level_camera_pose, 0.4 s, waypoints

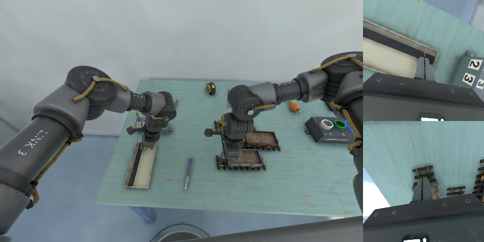R 180 591 312, 1 100 0, 1 0 100, 1. L -180 642 384, -41 91 -4, -10 0 99, 1. Base. Head -6 50. Camera 1483, 0 76 64, 100 0 0
R545648328501600500501500600001 L455661346459591496490500599001 B500500500 E500500

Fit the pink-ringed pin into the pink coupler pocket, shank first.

R545649328501600500501500600004 L455658346459591496490500599000
